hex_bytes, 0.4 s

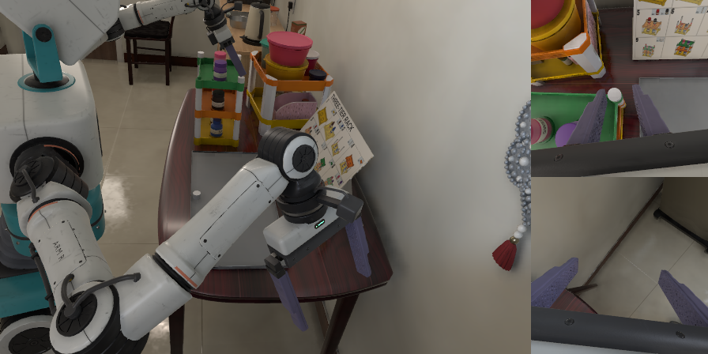R 168 517 429, 41 91 -10, -75 27 -60, 128. L -23 535 1368, 48 86 14, 27 0 -96, 42. Base. Camera 1626, 7 58 81, 99 -12 0

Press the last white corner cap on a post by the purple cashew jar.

8008008008008008000004DEBAF73B7EA7A684FAC8800800800
